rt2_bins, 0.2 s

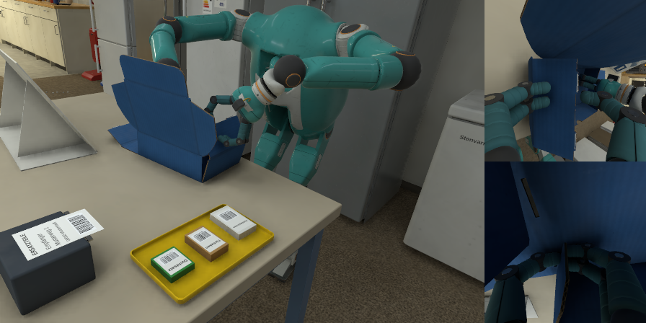R 642 -92 2, 23 0 -97, 9 100 2, 0, tips 0 -14 129, 12 6 128, -12 1 128. L 629 120 126, 31 -64 -70, -1 -74 67, 40, tips 0 29 129, 12 -27 130, -12 -29 130. Base. Camera 1242 632 443, -74 -51 -45, -59 80 7

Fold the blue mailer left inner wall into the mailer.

0 128 128 128 128 128 128 255 128 128 128 128 128 128 128 128 128 128 110 130 94 127 127 175 128 128 128 128 128 128 128 129 127 128 128 128
